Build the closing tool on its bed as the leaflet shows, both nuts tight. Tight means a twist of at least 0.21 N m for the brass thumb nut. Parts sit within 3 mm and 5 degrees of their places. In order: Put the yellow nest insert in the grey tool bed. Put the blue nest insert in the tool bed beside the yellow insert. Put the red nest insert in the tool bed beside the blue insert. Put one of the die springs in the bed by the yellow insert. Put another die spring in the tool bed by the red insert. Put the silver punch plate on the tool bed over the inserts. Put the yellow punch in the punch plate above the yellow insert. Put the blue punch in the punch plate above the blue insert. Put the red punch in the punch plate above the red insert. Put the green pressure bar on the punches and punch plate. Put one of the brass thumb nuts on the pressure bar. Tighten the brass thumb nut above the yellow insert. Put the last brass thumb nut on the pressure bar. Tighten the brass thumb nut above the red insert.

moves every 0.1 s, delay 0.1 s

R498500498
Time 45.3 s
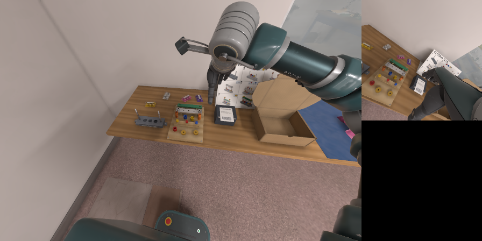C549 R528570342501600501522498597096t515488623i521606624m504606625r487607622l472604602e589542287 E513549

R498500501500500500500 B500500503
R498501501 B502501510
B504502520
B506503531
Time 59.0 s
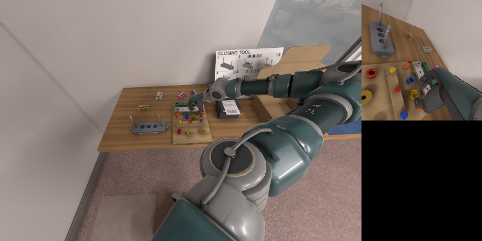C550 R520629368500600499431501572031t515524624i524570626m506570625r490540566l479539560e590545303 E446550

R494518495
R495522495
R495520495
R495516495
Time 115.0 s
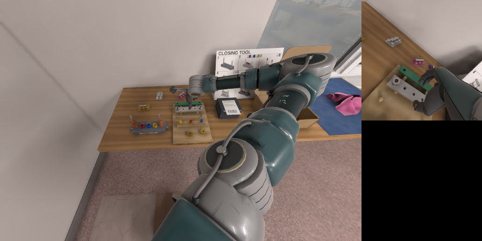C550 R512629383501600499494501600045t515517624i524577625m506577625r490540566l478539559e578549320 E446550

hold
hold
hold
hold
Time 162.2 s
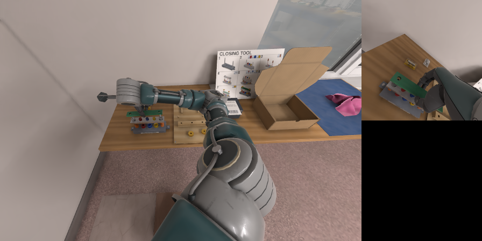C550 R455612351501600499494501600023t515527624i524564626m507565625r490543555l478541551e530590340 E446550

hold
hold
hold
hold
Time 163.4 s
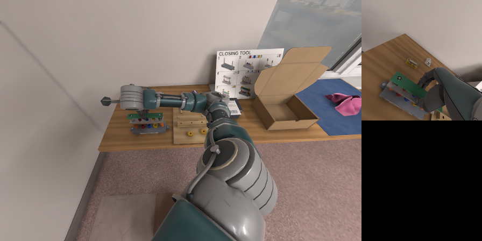C550 R455618351498600500494500600023t515527624i524565626m507565625r490543555l478541551e532593338 E446550

R498509500
hold
R498505499
hold
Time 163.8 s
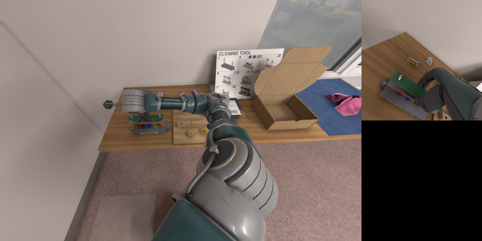C550 R455621351498600500494500600023t515527624i524565626m507565625r490543555l478541551e533593338 E446550

hold
Rt501515496i499491498m499493498
Rt500505499i500497499m500497499
Rt500499500i500501500m500501500
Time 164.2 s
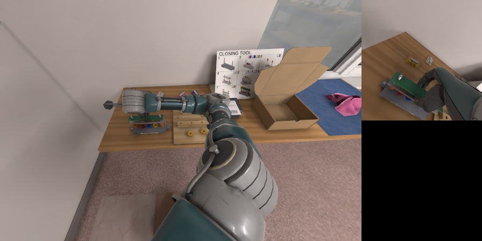C550 R455621351498600500494500600023t515527624i524565626m507565626r490543555l478541551e533593338 E446550

Rt500499500
Rt500498500i500501500m500501500
Rt500498500i500502500m500502500
Rt500495500i500507499m500506499r500499501l500499501
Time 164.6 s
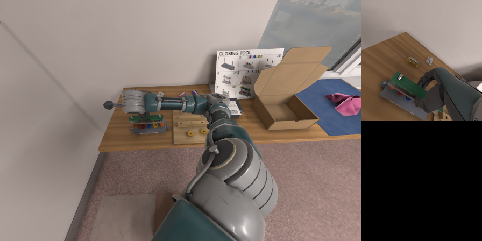C550 R455621351498600500494500600027t515525624i524567626m507567626r490543555l478541551e533593338 E446550

Rt500495500i499507499m500507499r500499502
Rt500497500i500505500m500505500r500498506l500499504
Ri500501500m499501500r500499504
R498500500r500499507l501499506
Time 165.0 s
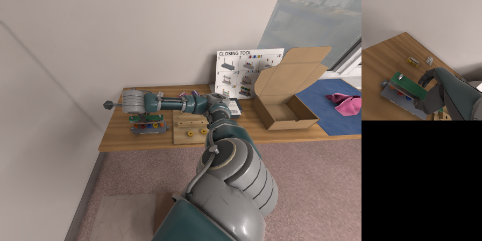C550 R455621351498600500494500600039t515520624i524574626m507574625r490541559l478540553e533593338 E446550

R499491500500499500500
R501481500500496500500r500499504l501499504
R512477498500491500500l500500502e542467502
R523479497500487500500l500500501e561454498
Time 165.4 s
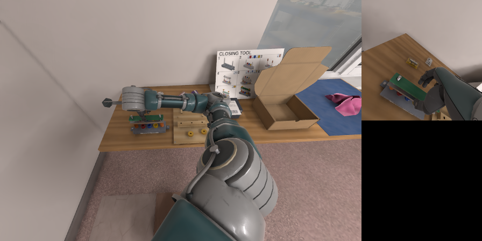C550 R457615351497600500490500599038t515520624i524574625m506573625r490540565l479539559e537589339 E446550

R530487495499486499500e573444492
R531494495500485499500e577430484
R530498494500485499500e577413474
R531501493500485499500
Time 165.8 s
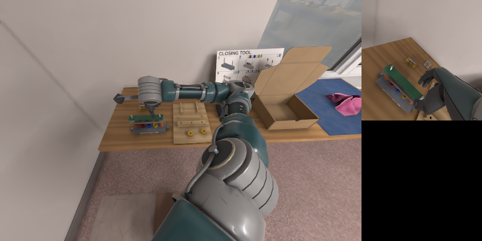C550 R470609349498600501469499595038t515520624i524574625m506573625r490540565l479539559e558569336 E446550

R532504493499485499500e562389452
R538507494499484499500e551391439
R544509494500483499500
R548511493500481499500
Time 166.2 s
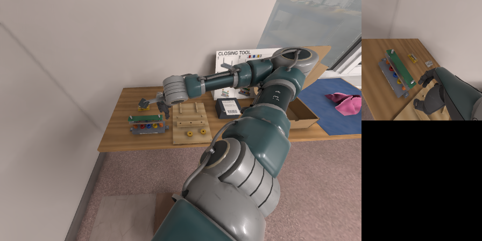C550 R486611347499600500448500586038t515520624i524574625m506573625r490540565l479539559e576535319 E446550

R548514493499480499500
R547516493499480500500
R546518494500480500500
R545519494501480500500
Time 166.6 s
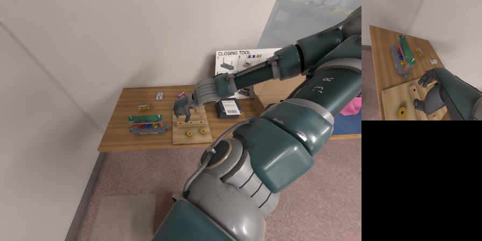C550 R507616344499600499426500567038t515520624i524574625m506573625r490540565l479539559e579514299 E446550

R544522494501481499500e469464499
R538525493500482499500e476482512
R530526493499484499500e486499518
R519524495499488499500
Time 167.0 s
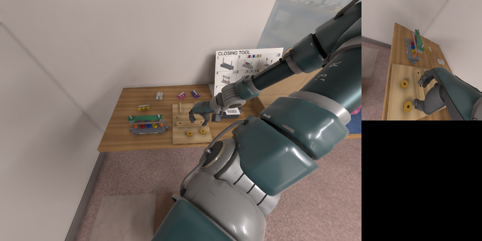C550 R526625342500600500411500545038t515520624i524574625m506573625r490540565l479539559e572507300 E446550

R508519498500493499500
R500512500500497500500
R496506500500499500500
R495502500
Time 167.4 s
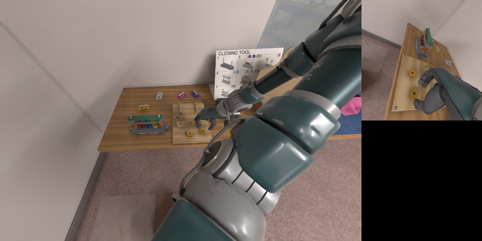C550 R530630341500600500407500537038t515520624i524574625m506573625r490540565l479539559e572509303 E446550

hold
hold
hold
hold
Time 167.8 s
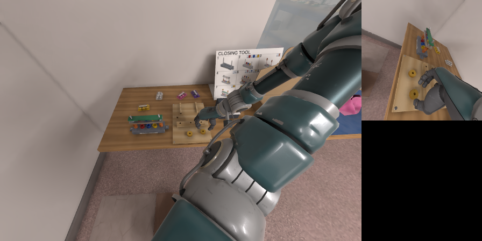C550 R530630341501600500407501536038t515520624i524574625m506573625r490540565l479539559e572509303 E446550

hold
R497510501
R497518501
R497522501
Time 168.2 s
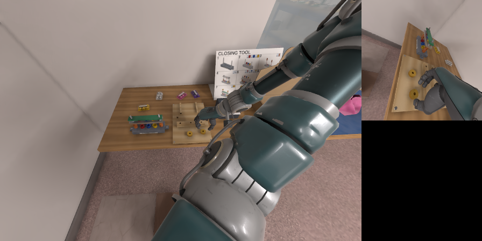C550 R530633341501600500407501536038t515520624i524574625m506573625r490540565l479539559e574513305 E446550

R498520501
R497516500
R497512499
hold
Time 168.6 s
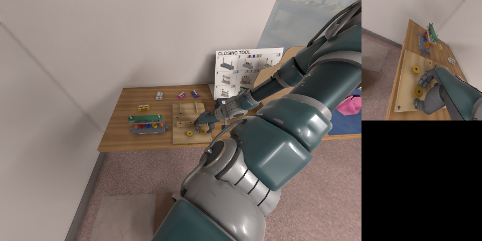C550 R530640341501600500407501536038t515520624i524574625m506573625r490540565l479539559e577519307 E446550

R497503500
hold
R497502500
hold
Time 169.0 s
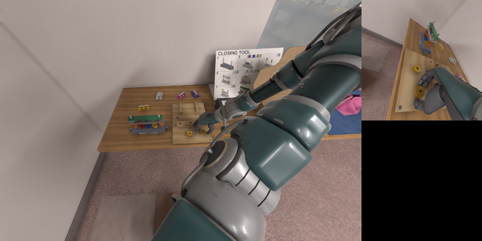C550 R530640341501600500407501536038t515520624i524574625m506573625r490540565l479539559e577520307 E446550

hold
hold
Rt500505500i500495500m500495500
hold
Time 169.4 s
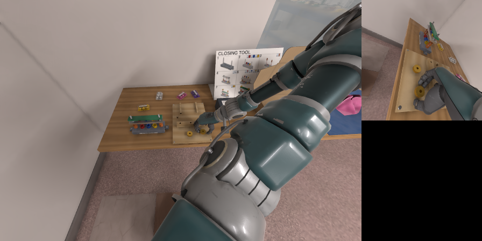C550 R530640341501600500407501536038t515520624i524573625m506573625r490540565l479539559e577520307 E446550

Ri500495500m500495500
Rt500504500i500495500m500495500
Rt500504500i500495500m500495500
Rt500504500i500495500m500495500
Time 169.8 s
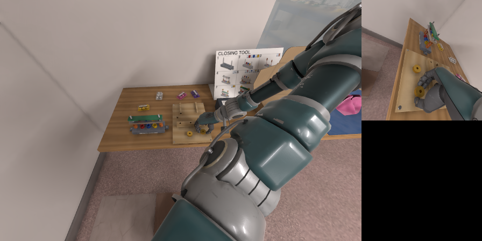C550 R530640341501600500407501536026t515526624i524567626m506567625r490540565l479539559e577520307 E446550

Rt500504499i500498499m500499499
Rt501511497i499496498m500497498r500501498l500500498
Rt501517495i499494498m500494497r500500497l501500497
Rt501517495i499492498m500492497
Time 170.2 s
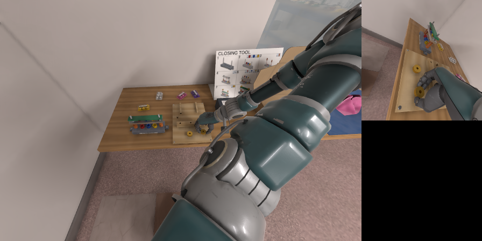C550 R530640341501600500407501536024t515527624i524566625m506566625r490541564l478539558e577520307 E446550

R496496500501499500500i499491498m500491497r500500497l501501497
R493485501501496500500r500500497
R484475502500492500500l500500498
R470470504500487500500r499500497l500500498
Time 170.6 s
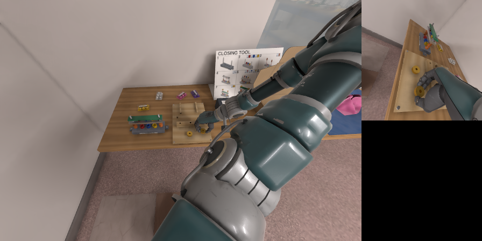C550 R529636342501600501405500533022t515528624i524566625m506565625r491540561l479540555e572513307 E446550

R459470507500484500500
R454472509500483500500r500501497l500501498
R452475509500483500500
R451477509500483500500
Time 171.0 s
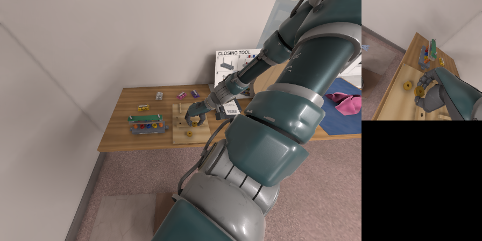C550 R513623344501600501401501510022t515528624i524566625m506565625r490541558l479540552e555502312 E446550

R451479510500483500500t502516496r499501499l500501499
R451480510500482501500
R450482510500482501500e482504513
R449484510500483501500r500502499e493511515
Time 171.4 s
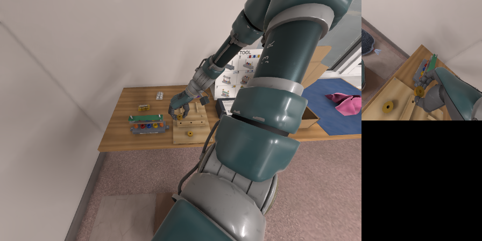C550 R494614348501600501401501484022t516528624i524565625m506565625r490542557l478542551e540499317 E446550

R453487510500485500500e500516516
R460492509500487500500e499516516
R471498506500491501500
R483504503501495501500
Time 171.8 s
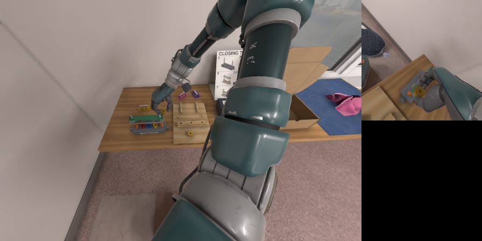C550 R477609352501600500407501464022t516528624i524565625m506565625r490543556l478542551e533503323 E446550

R492505501
R497503501500499500500
hold
hold
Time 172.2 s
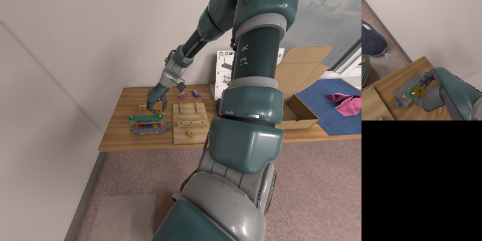C550 R474611352500600501408501460022t516528624i524565625m506565625r490543556l478542551e532504324 E446550

R497501500
hold
hold
hold
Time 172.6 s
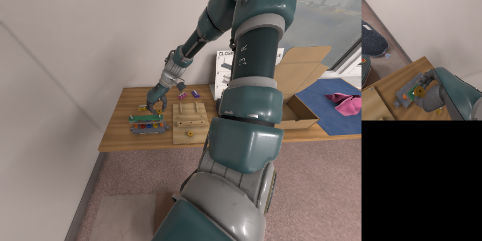C550 R474611352500600501408500460022t516528624i524565625m506565625r490543556l478542551e532504324 E446550

hold
Rt500516495m500493497
hold
hold
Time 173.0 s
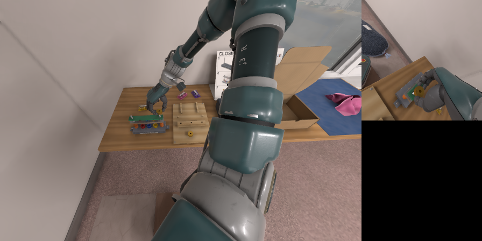C550 R474611352500600501408500460022t516528624i524565625m506565625r490543556l478542551e532504324 E446550

R498500501
hold
hold
hold
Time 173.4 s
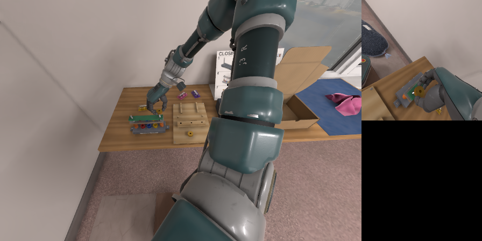C550 R474611352500600501408500460022t515528624i524565625m506565625r490543556l478542551e532504324 E446550

R497505500500500501500
R496509500
R497510500
R497506500
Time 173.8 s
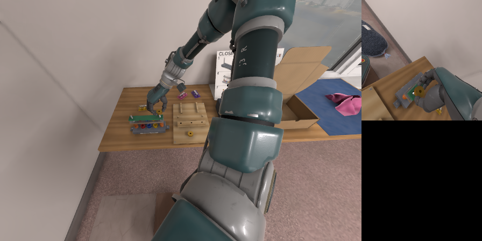C550 R474613352499600500408499460022t515528624i524565625m506565625r490543556l478542551e532506326 E446550

R497503500
R498503500
R498502501
hold
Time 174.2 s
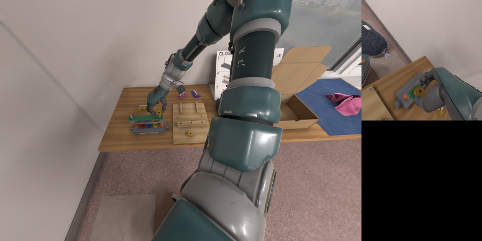C550 R474614352499600500408499460022t515528624i524565625m506565625r490543556l478542551e532507326 E446550

hold
hold
hold
R498504501
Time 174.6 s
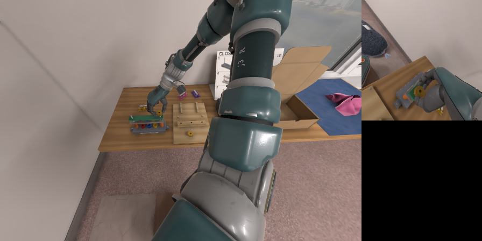C550 R474614352499600500408499460022t515528624i524565625m506565625r490543556l478542551e532507326 E446550

R498507501
R498508501
R498507501500502500500
R498504500500516500500
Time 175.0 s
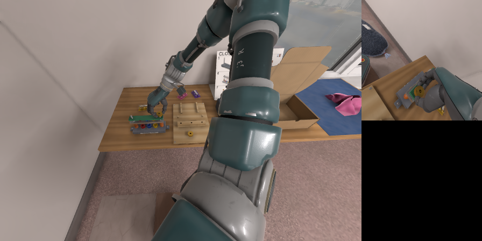C550 R474616353499600500408499460022t515528624i524566625m507565625r490543556l478542551e532508328 E446550

R498502500500531500500
R499502500500539500500
R499502501500540500500t502513497m499494499
R498502501500540500500t502514496m499493498
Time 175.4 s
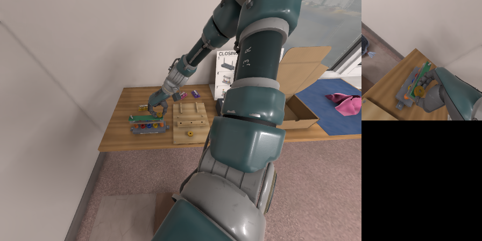C550 R474616352499600500400499503022t515528624i524566625m507566625r490543556l478542551e538505324 E446550

R498502500500537500500t502515496i498490497m499492497
R498502500500524499500t502516496
hold
R498502501
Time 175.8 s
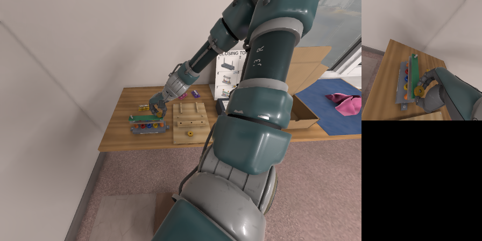C550 R474616352499600500410500545022t515528624i524566625m506565625r490543556l478542551e541505323 E446550

hold
Rt502512497i499493498m500495498
Rt500504499i499497499m500498499
Rt500499500i500501500m500501500
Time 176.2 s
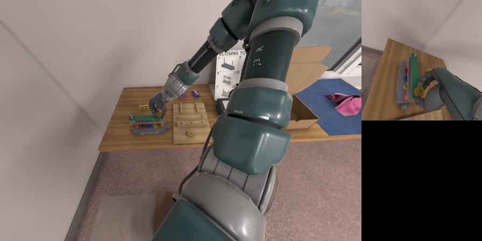C550 R474616352500600500410500544023t515528624i524566625m506565625r490543556l478542551e541505323 E446550

Rt500498500i500501500m500501500
Rt500498500i500501500m500501500
Rt500497500i500502500m500502500
Rt500496500i500503500m500504500
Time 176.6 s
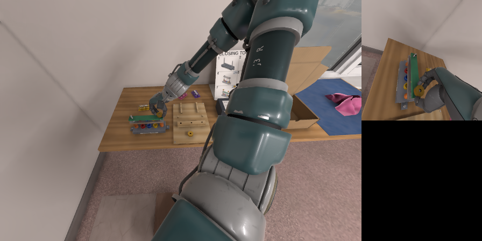C550 R474617352500600500410500544027t515526624i525569626m506567625r490543556l478542551e541505323 E446550

Ri500503500
Rr500499501l500500501
Ri499501500m500501500r500498504
R495501498r500499503l501498505
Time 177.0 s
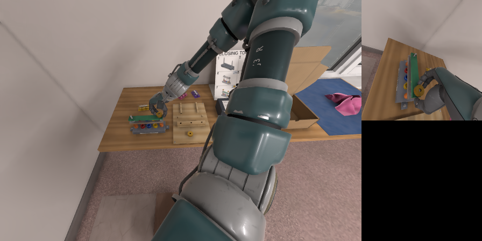C550 R474617352500600500410500544034t515523624i525572626m506571625r490543556l478542551e541505323 E446550

R489500485m501501500r500499506l500499503
R486499474r500499505l501497504
R501500481r500500504l501498503
R519501498r500500502l501499503
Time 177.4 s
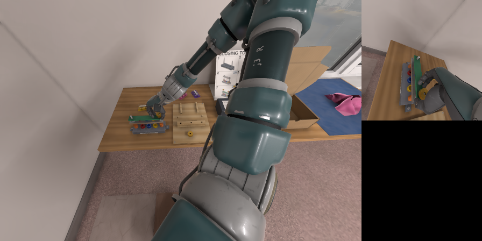C550 R471616345500600500410500544034t515522624i524572626m506572625r490541563l479539556e542506323 E446550

R525501516r500500502
R520502530500501499500
R507503538m497486498l500500501
R494503536i497493499m497482497
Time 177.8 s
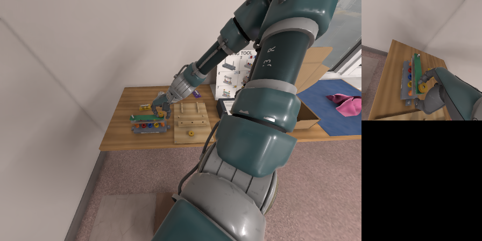C550 R480616352499600500410500544044t515522624i527582626m508580627r490541565l479539559e546505321 E446550

R478502520i497488499m499494499
R466501502i499497499m500501500
R466501484
R475501472i501501500
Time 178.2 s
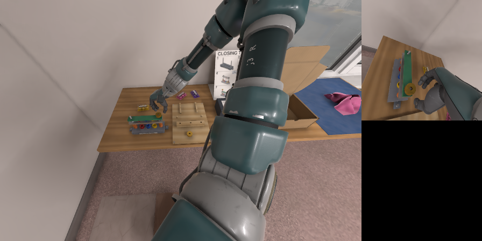C550 R470616358500600500410500545034t514522624i523570625m506570625r490541565l479538559e532504324 E446550

R491501465r500499501
R505500465t515508501m500501500
R519500481t513512500
R528502498t503503500
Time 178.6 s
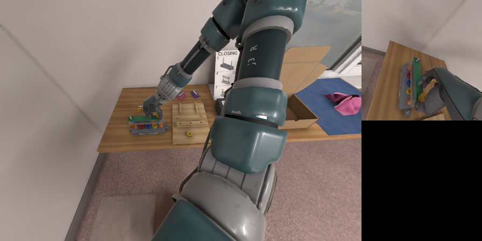C550 R470616345500600500410500544035t515521624i524571625m507572625r490540566l479538559e541505323 E446550

R527502516t499500500
R520502531
R507503539m497487498
R495503536t499499500m497482497
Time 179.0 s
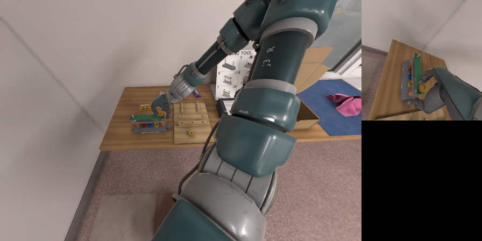C550 R479616350499600499410499543043t516523624i526576626m509585627r490540566l479538559e547505321 E446550

R479502520i496489499m499493499
R467501502i499497500m499500500
R466502484m500503501
R474501472i500501500
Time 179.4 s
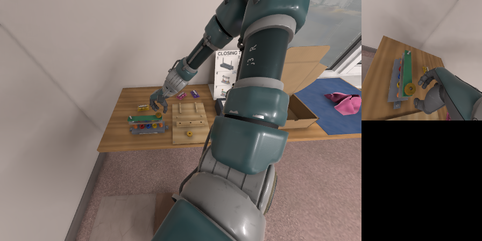C550 R470616358500600500410500545033t515522624i523571625m506570625r490540566l479539559e532505324 E446550

R491500465i500501500
R505501465t515508501
R519501481t512512500
R528502498t502503500
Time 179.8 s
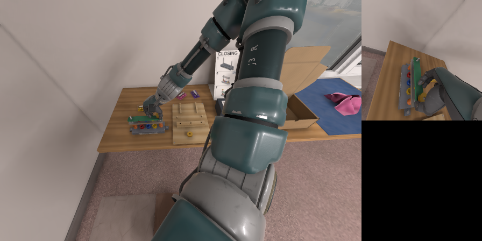C550 R470616345500600500410500544036t515521624i523572625m506571625r490540566l479539559e542506323 E446550

R527501516t499500500
R520502531
R507503540m497487497
R495503536t499499500m497483496
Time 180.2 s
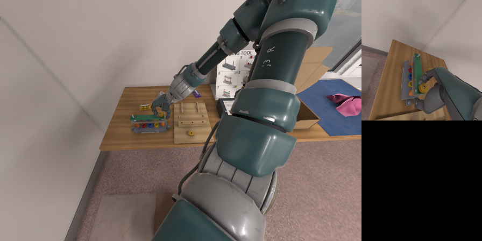C550 R480616352499600500410500543043t516522624i527581626m507580627r490540566l479539559e546505322 E446550

R479502520i497489499m499494499
R467501502i500497499m500500501
R466502484m501503501
R474501471i500501500
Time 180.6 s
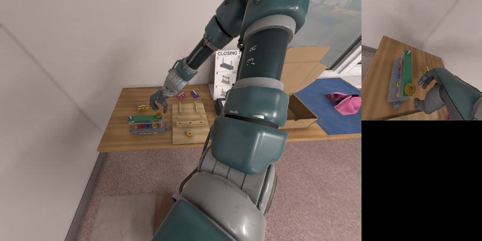C550 R470617358500600500410500545034t515521624i523571625m506570625r490540566l479539559e533505324 E446550

R491500465e525503495
R505500465t515509501e537504492
R519501482t511511500e543503488
R528502499t502503500
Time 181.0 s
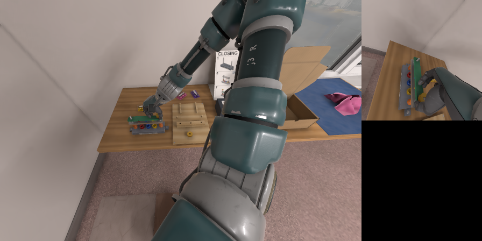C550 R470616345500600500410500544036t515521624i523572625m506572625r490540566l479539559e541505323 E446550

R527502516t499500500
R520502530
R507503539m497487498
R495503537t499499500m497482497
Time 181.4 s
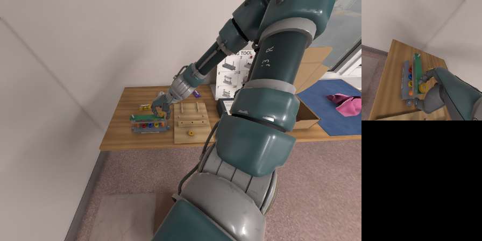C550 R480616352499600500410500543044t516522624i526581626m508581627r490540566l479539559e546505322 E446550

R479502520i498489499m499493499
R466500502i500497500m499500500
R466501484m500503501
R474501472i500501500
